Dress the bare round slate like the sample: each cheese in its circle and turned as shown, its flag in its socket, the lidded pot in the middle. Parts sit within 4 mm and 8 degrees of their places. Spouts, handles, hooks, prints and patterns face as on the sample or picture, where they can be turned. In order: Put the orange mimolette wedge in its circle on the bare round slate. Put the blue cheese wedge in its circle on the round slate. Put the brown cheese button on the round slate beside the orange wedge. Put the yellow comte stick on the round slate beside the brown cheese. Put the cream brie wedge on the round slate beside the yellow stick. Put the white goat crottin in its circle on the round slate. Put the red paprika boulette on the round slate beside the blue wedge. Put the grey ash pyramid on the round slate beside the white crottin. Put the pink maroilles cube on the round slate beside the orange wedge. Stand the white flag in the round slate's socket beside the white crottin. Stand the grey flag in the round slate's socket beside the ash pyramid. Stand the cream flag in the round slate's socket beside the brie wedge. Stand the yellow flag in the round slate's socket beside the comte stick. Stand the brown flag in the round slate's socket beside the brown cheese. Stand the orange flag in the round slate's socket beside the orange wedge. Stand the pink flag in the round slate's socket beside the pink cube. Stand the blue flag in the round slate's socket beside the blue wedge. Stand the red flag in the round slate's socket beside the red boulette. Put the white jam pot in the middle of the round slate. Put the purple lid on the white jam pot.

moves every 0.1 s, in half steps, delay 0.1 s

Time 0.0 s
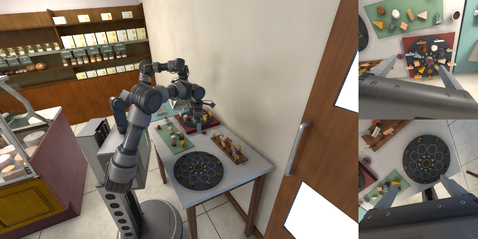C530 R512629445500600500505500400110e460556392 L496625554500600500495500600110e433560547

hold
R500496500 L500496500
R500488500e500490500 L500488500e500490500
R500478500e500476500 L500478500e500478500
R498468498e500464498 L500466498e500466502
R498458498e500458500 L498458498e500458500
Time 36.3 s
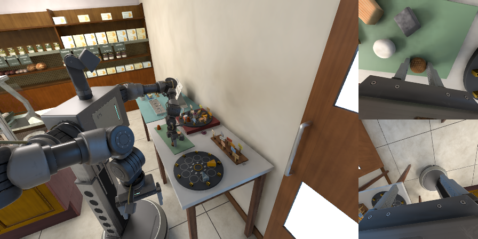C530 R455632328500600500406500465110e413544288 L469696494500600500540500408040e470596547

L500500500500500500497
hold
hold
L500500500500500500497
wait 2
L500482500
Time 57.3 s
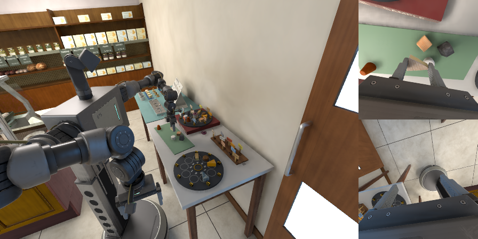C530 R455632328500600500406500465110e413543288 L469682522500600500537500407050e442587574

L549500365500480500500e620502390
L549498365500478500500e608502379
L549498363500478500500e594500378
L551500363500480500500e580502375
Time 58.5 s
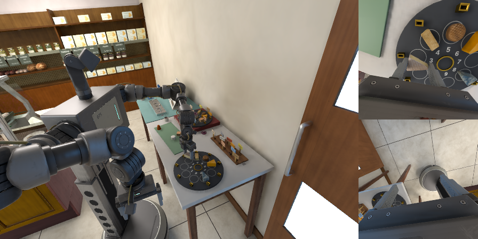C530 R455632327500600500406500465110e413543288 L496688448499600500563501422050e486593503

L500522502e500508494
L500510502
L500506502
L500504500500498500500
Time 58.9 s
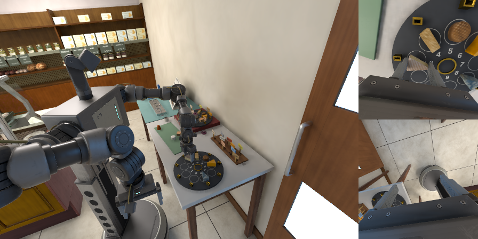C530 R455632328500600500406500465110e413544288 L496692448500600500563500422050e486596501

hold
hold
hold
L500504502
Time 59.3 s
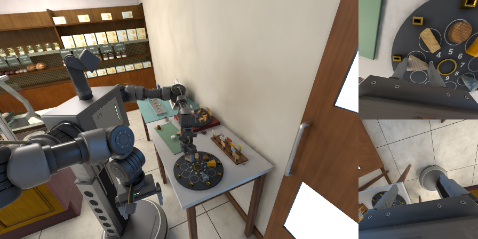C530 R455632328500600500406500465110e413544288 L496693448500600500563500423050e486596501

L500512502500498500500
L500516502
L500514502
L500508502
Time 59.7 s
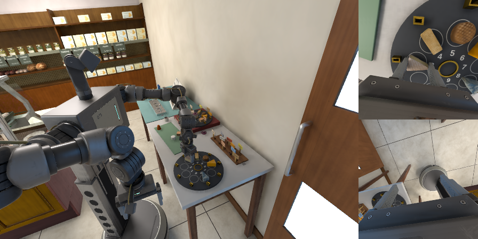C530 R455632328500600500406500465110e413544288 L496695448500600500564500423050e486598501

hold
L500502500
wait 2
L500502500500498500510
hold
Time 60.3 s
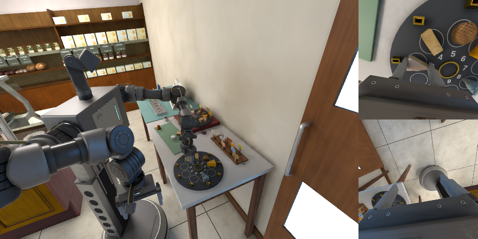C530 R455632328500600500406500465110e413544288 L496696448500600500564500423050e486598501

hold
hold
hold
hold
L500484500
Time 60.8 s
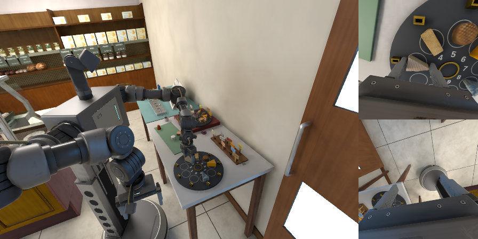C530 R455632328500600500406500465110e413544288 L496696448500600500565500424060e486599501

L498466504
L491442521
L479430547
L465446582
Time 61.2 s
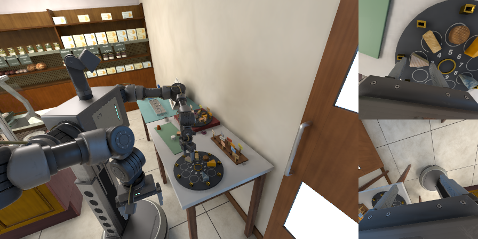C530 R455632328500600500406500465110e413544288 L495688451500600500565500424060e486595504

L453472609500498500500
L446490623e466484618
L444494625
L444494623500498502500
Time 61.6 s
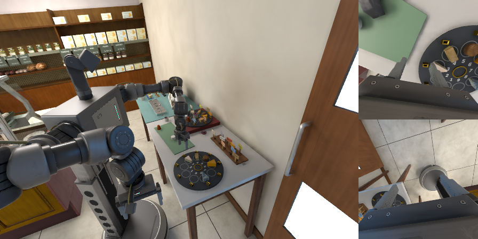C530 R455632328500600500406500465110e413544288 L486682472501600500566499424060e482589524

L444494625502496502500
L446494623502496500500
L446496621500496500500
L450502615
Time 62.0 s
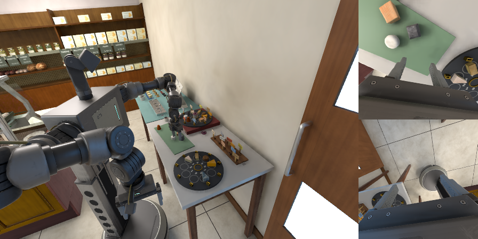C530 R455632328500600500406500465110e413544288 L475681497501600500567500426060e469588548

L455512601
L470522566e442504552
L484528533
L497526510
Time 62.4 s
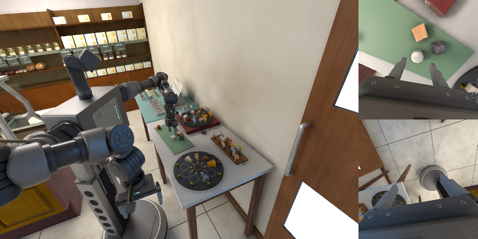C530 R455632328500600500406500465110e413544288 L467684514500600499568499426060e452589566

L500520502
L502512500
L500506500
hold
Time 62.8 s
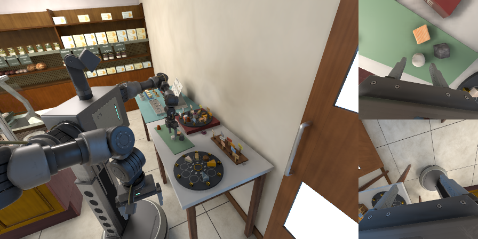C530 R455632328500600500406500465110e413543288 L467687515500600500568500426060e452590567

hold
hold
L498512496500500500492
L498524494
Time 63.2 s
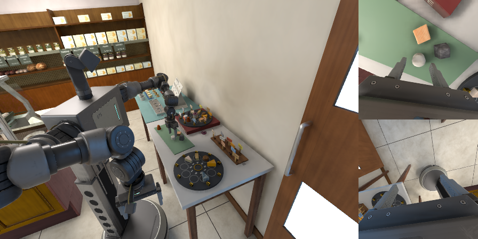C530 R455632328500600500406500465110e413543288 L467688514500600500568500427060e452591566

L498530496
L500530498500498500500
L500532500
L500530500
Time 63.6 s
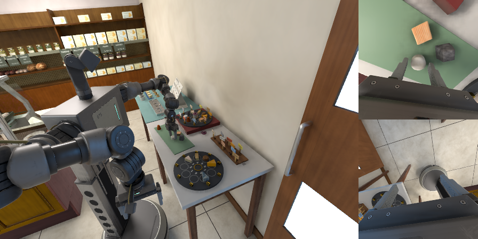C530 R455632328500600500406500465110e413543288 L467694514500600500568500427052e453594565

L500520500
hold
hold
hold
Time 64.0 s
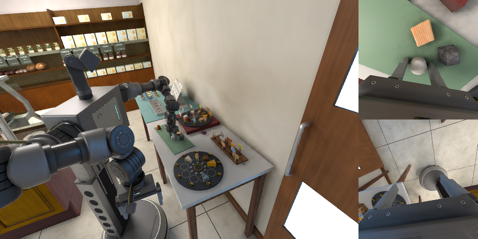C530 R455632328500600500406500465110e413543288 L467697514500600500568500427052e453596565

L500498500500500500497
hold
L500500500
L500500500500500500497
hold
